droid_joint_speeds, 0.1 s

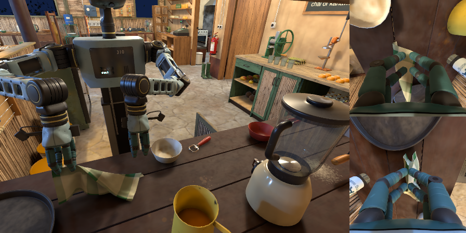R joints 87 40 -85 86 -104 86 47, 580 -203 1011, 21 -5 -98, -98 1 -21, 0, tips 19 -6 132, 19 8 132, -19 7 132, -19 -7 132. L joints 67 8 -57 73 -129 98 51, 576 13 1001, 21 -7 -97, 98 0 21, 6, tips 18 10 131, 19 -12 130, -19 -9 130, -19 12 130. Torso joints 738. Camera 1038 -49 1400, -80 33 -50, 37 93 2

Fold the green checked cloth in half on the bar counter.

[0.30, -0.51, -0.06, -0.39, 0.10, 0.64, -0.04, 1.00, 0.000, 0.000, 0.000, 0.000, 0.000, 0.000, 0.000, 0.000, 0.000, 0.000, 0.000, 0.000, -0.30, 0.29, 0.42, 0.39, 0.44, -0.10, 0.05, 0.53, 0.000, 0.028, 0.003, 0.000, -0.019, -0.001, 0.000, -0.011, 0.002, 0.000, 0.018, 0.002, 0.000]
